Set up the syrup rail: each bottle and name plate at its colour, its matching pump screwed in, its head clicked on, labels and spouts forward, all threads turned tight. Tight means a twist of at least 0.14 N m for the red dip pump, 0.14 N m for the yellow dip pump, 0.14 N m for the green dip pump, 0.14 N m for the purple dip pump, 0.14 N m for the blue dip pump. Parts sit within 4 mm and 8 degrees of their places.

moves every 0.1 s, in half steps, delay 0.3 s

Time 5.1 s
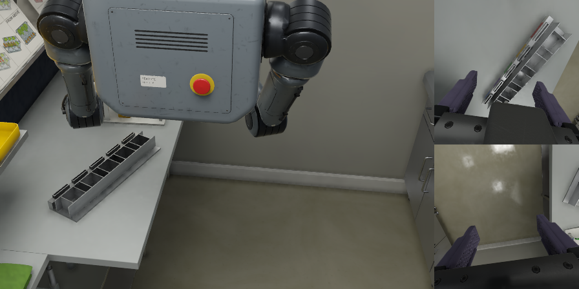C536 R508716612500600500401500512094e534677527 L392726625500600500599500488094e414680537

hold
L500500497
L501502490501496501500
L503504477503492503500
L505506463504488504500
L511504449506484506500
L516502438507480507500
L520498428509478506500
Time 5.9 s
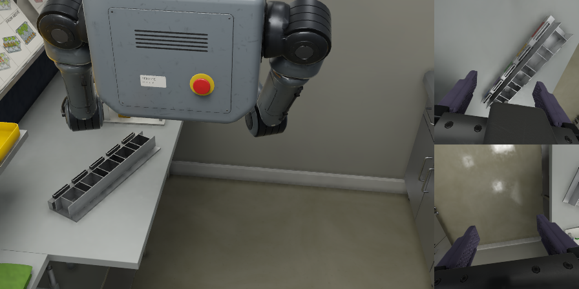C536 R508716612500600500401500512094e534677527 L392726622499600501600501491094e414681534

L524494420510476501500
L529488419511476500500
L530482420510478498500
L530478426508480497500
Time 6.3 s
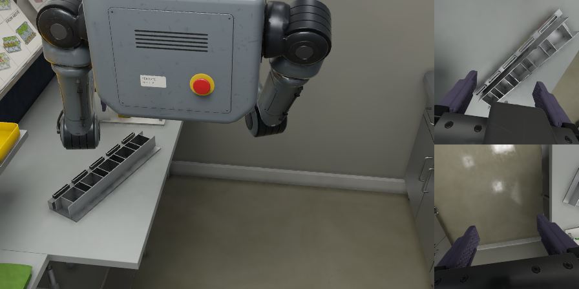C536 R508716612500600500401500512094e534677527 L396727609494600506600506506094e414685518

L527478435507484496500
L523480447506486494500e498492439
L516486463504490496500e495492459
L508492480501494499500e498496479
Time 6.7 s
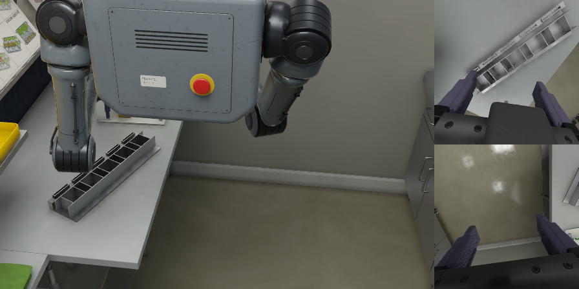C536 R508716612500600500401500512094e534677527 L402723592493599513597504523094e415686496

Le501500493
hold
hold
hold
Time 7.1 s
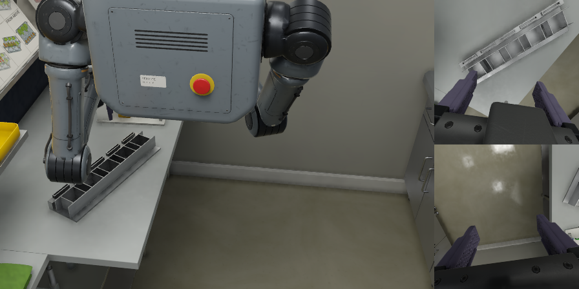C536 R508716612500600500401500512094e534677527 L406719583494598517595500531094e415685487

hold
B501498504
B503494511
B504489519
B506485525
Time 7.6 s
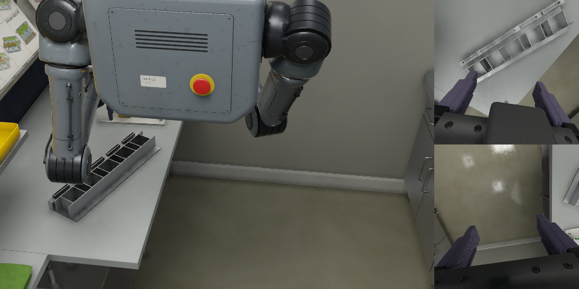C536 R508716612500600500401500512094e534678527 L406719583494599516595500531094e415685487

L501500499 B508481532
B510477539
B512473545
B513470551
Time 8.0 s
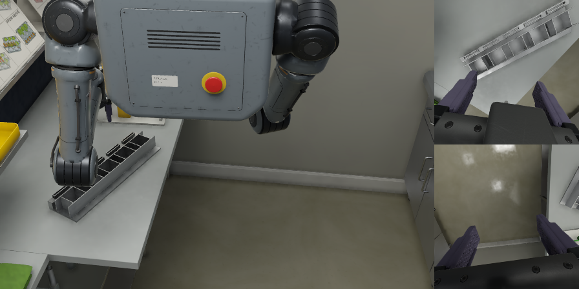C536 R505716615500600500400500505094e536678531 L405719579493599516593500537094e419685484

B515468557
B516465562
B517462566
B519459570
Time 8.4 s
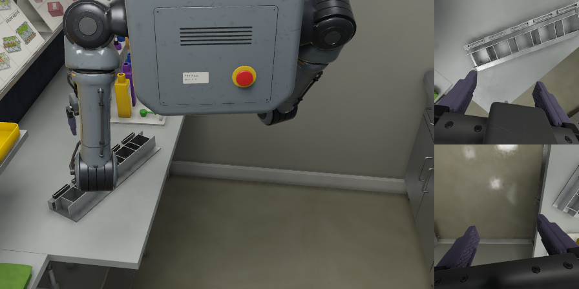C536 R499716621500600500400500491094e542678541 L406719571491599515586500550094e432685480

B520457574
B521456577
B522455579
B522454581
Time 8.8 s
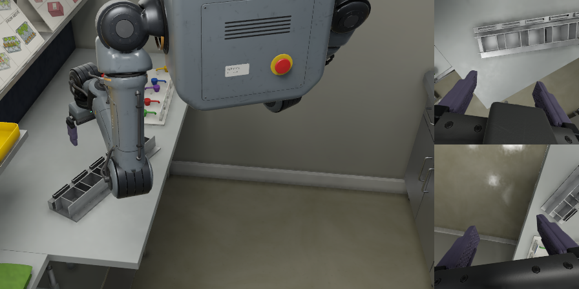C536 R489716628500600500405500470094e547678558 L408719560488599513574500567094e452685476

B523453582
B523453583
B523453582
B522453582
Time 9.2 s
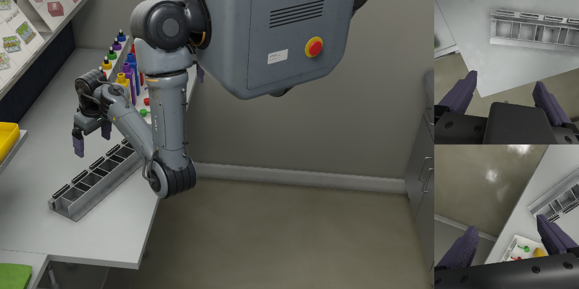C536 R475716633500600500415500448094e548678580 L413719547486599509555500583094e476685477

B522454580
B521455578
B520457576
B520459573
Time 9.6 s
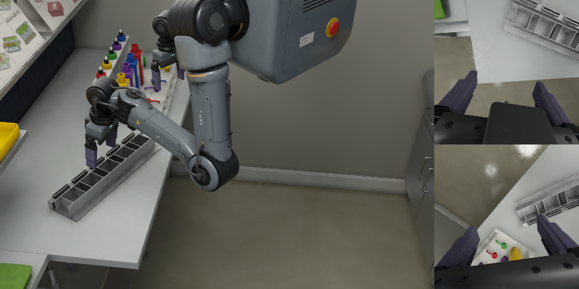C536 R460716635500600500431500428094e544678602 L421719536484599506533500595094e500685484

B519461569
B517463564
B515466559
L501500498500500500500 B514469554
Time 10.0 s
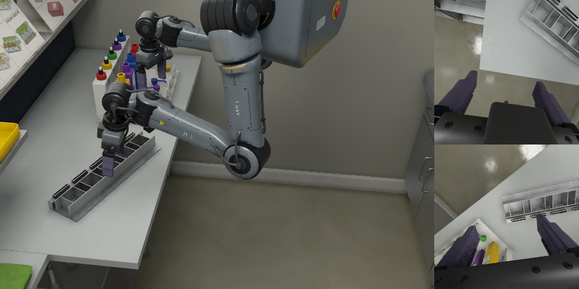C536 R446716633500600500449500414094e535678621 L431719528483599502510500599094e521685496

L498500499 B512472548
B511475542
B509479536
B507483529
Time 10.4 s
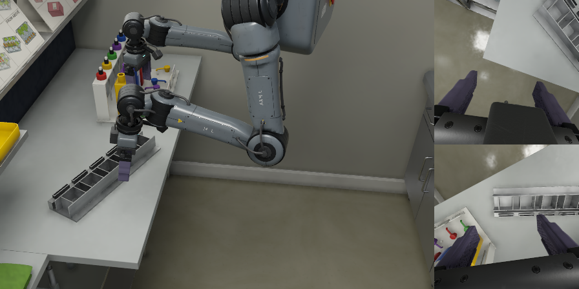C536 R436716630500600500465500406094e526678634 L440719524483599499492500600094e534685508

B505487522
B504491515
B502496508
hold
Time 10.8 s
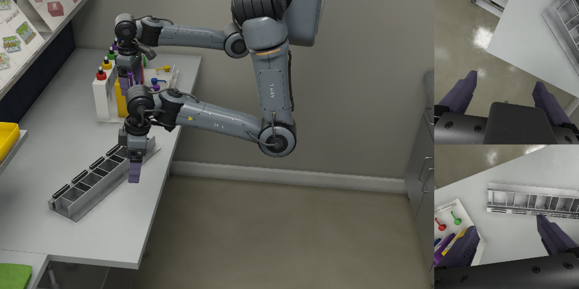C536 R430716627500600500475500403094e519678641 L445719522483598497482500598094e541685517

hold
hold
hold
hold
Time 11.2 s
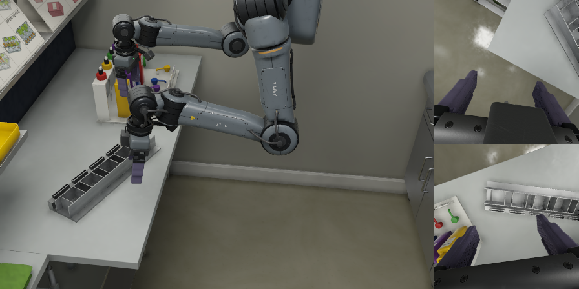C536 R429716626500600500477500403094e517678642 L446719522483598496480500598094e543685519

E498500
E487500
E464500
E434500
E404500
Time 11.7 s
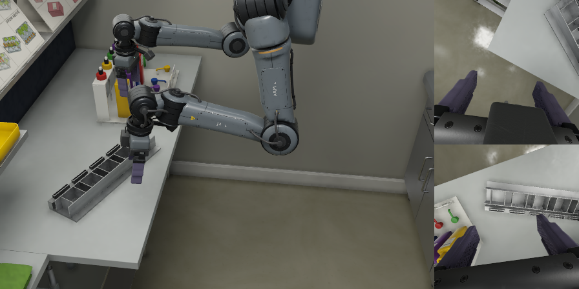C536 R429716626500600500477500403094e517678642 L446719522483599497480500598094e543685519

E378499
E357499
E344499
E339499
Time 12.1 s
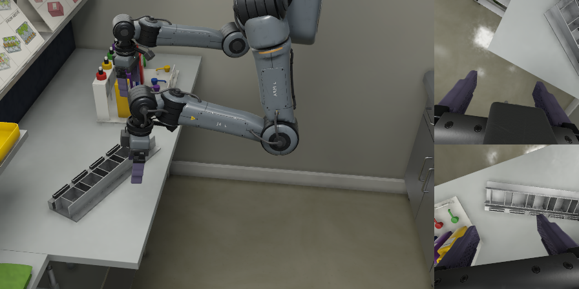C536 R429716626500600500477500403094e517678642 L446719522483599497480500598094e543685519

E342500
E354500
E372500
E398499
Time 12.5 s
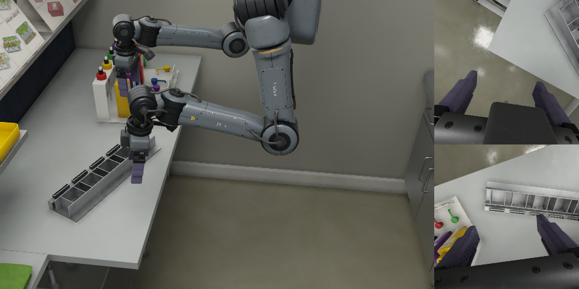C536 R429716626500600500477500403094e517678642 L446719522483599497480500598094e543685519

E429499
E460500
hold
hold
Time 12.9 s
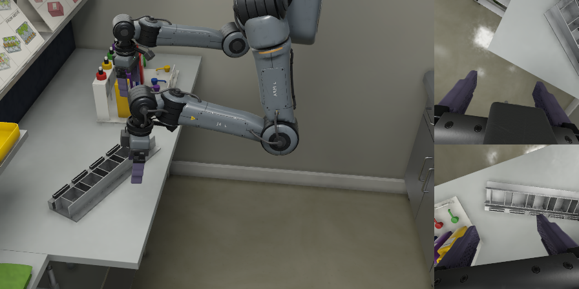C536 R429716626500600500477500403094e517678642 L446719522483599497480500598094e543685519

hold
hold
hold
hold
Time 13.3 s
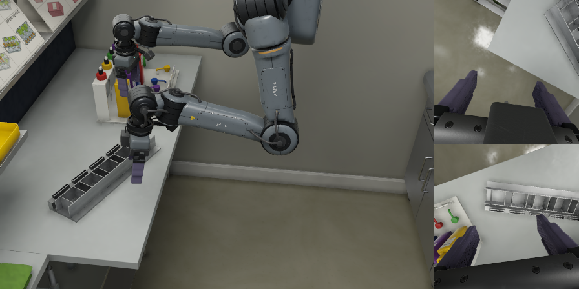C536 R429716626500600500477500403094e517678642 L446719522483599497480500598094e543685519

hold
R501502506497500501500
R502508518496498502500
R504514537492494504500
R508520556490494508500
R514524575489494509500e538518512
R523530594492492512500e545518516
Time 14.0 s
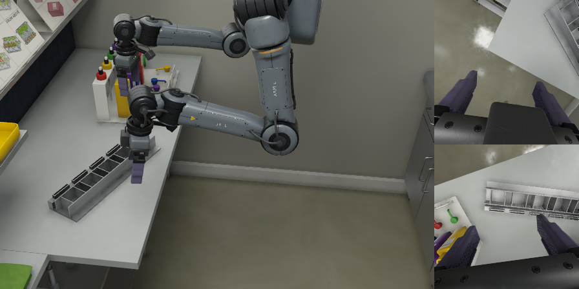C536 R429717628499600498477498403094e518678642 L446719522483599497480500598094e543685519

R532532609495492514500e550518512
R543534622500494514500e554518510
R551532630507494515500e555518511
R561528630511494512500e555514511
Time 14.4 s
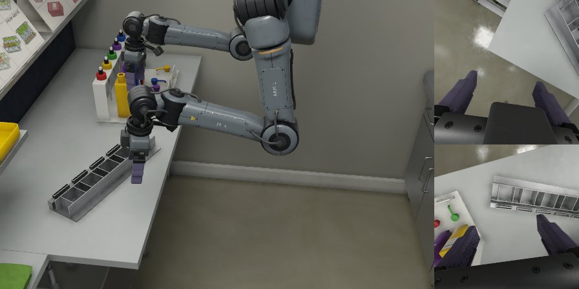C536 R432722644493599490483489402094e526682644 L446719522483599497480500598094e543685520

R564524622513496509500e551510511
R560518604514496507500e542508509
R553512582514496505500e535506509
R539506553511498502500
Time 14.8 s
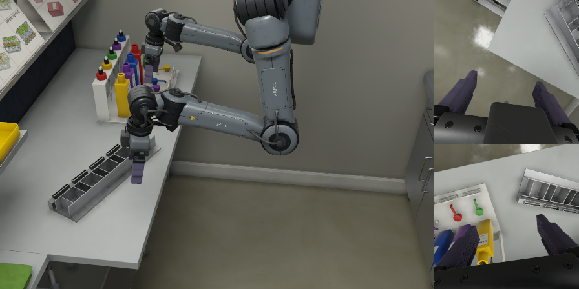C536 R444729672483598492489490401094e537685645 L446719522483599497480500598094e543685520

R518502527
R504502508
hold
hold
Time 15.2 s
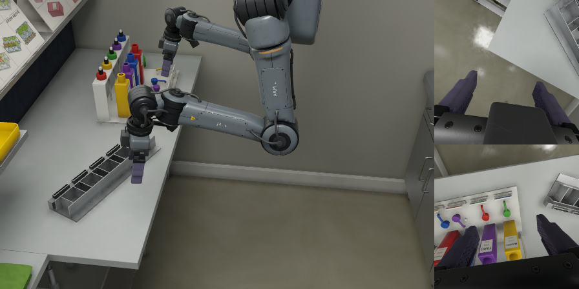C536 R455732690479598501492499400094e545686646 L446719522483599497480500598094e543685519

R490528500501500498482
R477560501501500496500
R469584503
R465594505499500497500
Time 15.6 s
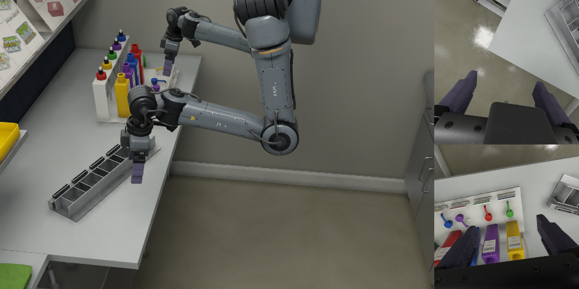C536 R456732691479598501492500400094e545686646 L446719522483599497480500598094e543685519

R469594503499500497500
R473586504501500498500
R484562501
R494538501
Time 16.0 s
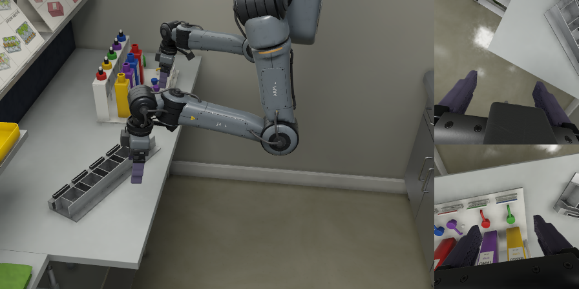C536 R450749692482598501492500400078e537685646 L446719522483598496480500598094e543685519

R499518502
R500506500
hold
hold
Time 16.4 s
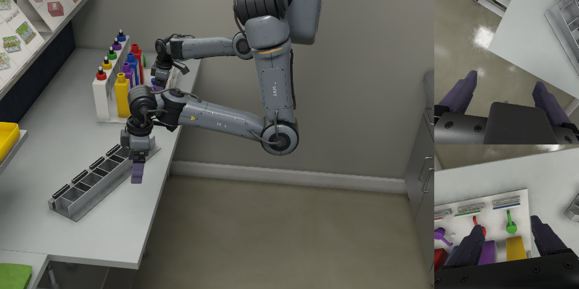C536 R446763692483599501492500400076e530683648 L446719522483598496480500598094e543685519

R502530497501502498500
R502560494e476492503
R501568496
R501562498
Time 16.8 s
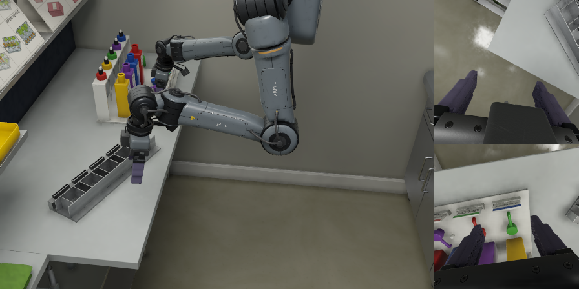C536 R446765692483598502492500400076e530683648 L446719522483599497480500598094e543685519

R503546502
R500526500
R498512499
hold
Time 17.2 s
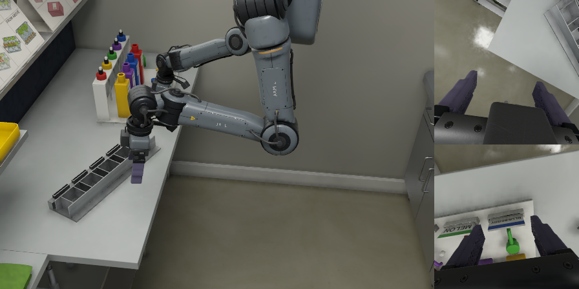C536 R446779692484599502491501400076e524681651 L446719522483598497480500598094e543685519

hold
R500500500500500500460
R501500498500500500460
R500500500500500500460
R500500500
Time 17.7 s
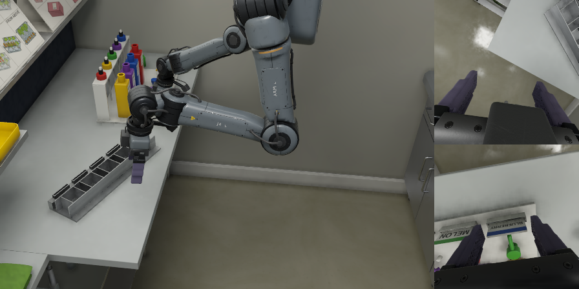C536 R446781692483599502491501400076e522680652 L446719522483599497480500598094e543685519

hold
R500500500499500502460
R500500500500500500490
R500500500500500500490
R500500500500500500490
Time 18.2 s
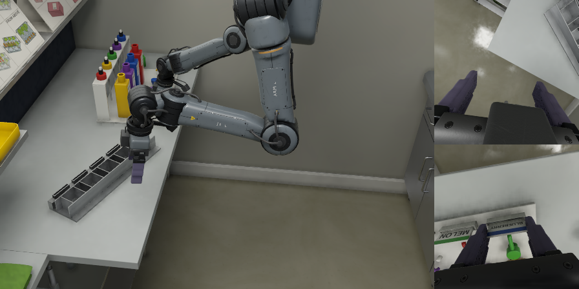C536 R446781692483599502491501400060e522681652 L446719522483599497480500598094e543685519

hold
hold
hold
hold
R500474500
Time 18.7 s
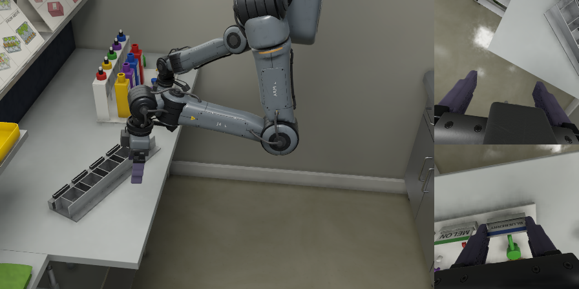C536 R446781692483599502491501400059e523681652 L446719522483599497480500598094e543685519

R500446500
R500424500
R500410500
R498404499
R498406499
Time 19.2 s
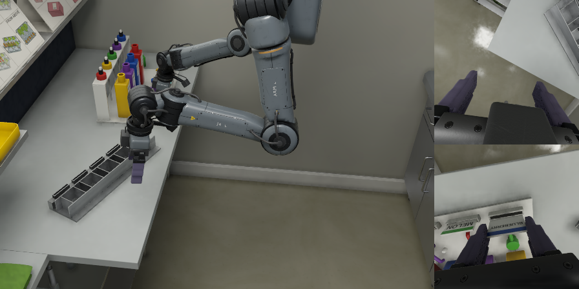C536 R446773692483599502491501400059e526682650 L446719522483599497480500598094e543685519

R500414500
R500426500
R500448500
R500468500
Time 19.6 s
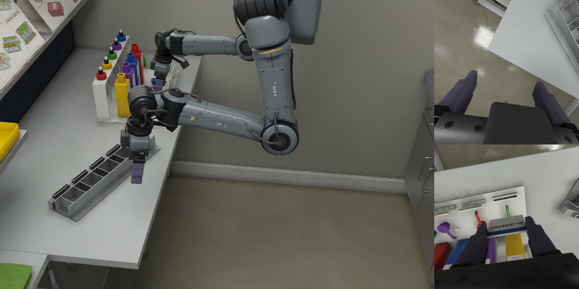C536 R446753691483598502491501400059e532684647 L446719522483599497480500598094e543685519

R500484500
hold
hold
hold
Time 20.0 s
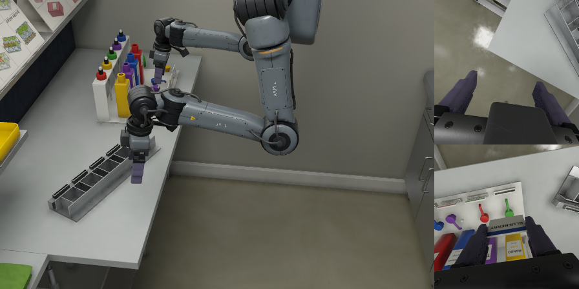C536 R446742691483599502491501400059e535685650 L446719522483599497480500598094e543685519

B502500506
B505498517
B508497530
B511496542
B513495551
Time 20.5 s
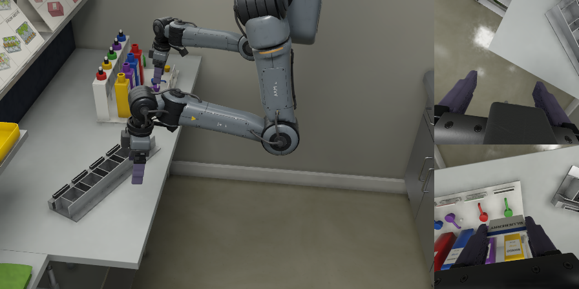C536 R444742690483599502493501400059e534685650 L447719521483599496479500598094e543685519

B516494560
B518494567
B519494572
B520493574
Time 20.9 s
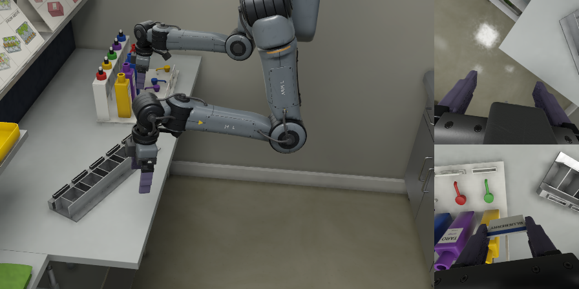C536 R427742678483599500506501400059e523685650 L452719510484598494466500594094e547685522

B521493575
B520493574
B519494571
B517494565
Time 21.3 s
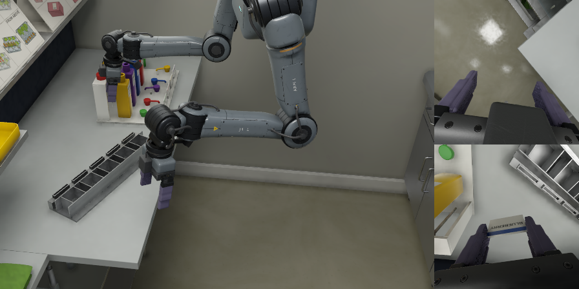C536 R402742653484599496528501404059e502685647 L463719495485598491446500584094e554685527

B516495558
B513495549
R500500500 B510496538
B507497527
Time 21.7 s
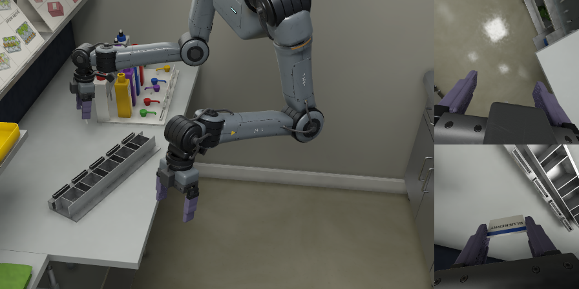C536 R384742624485599493548501412059e483685640 L477719483488598488429500571094e559685534

B504499515
hold
hold
hold
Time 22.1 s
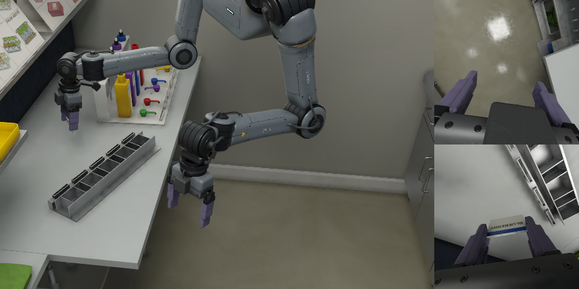C536 R377742609486599491557501418059e472685634 L485719478489598487422500563094e561685538

hold
hold
R508496498502480499500
R515490496506460498500
R520488496507446496500
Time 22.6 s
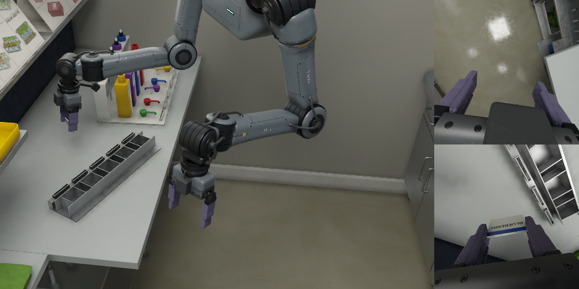C536 R377742608486599491557501418059e472685633 L485719478489599487422500563094e561685538

R521488494505438496500
R523486493505436496500
R525486493505436496500
R523486493503434495500
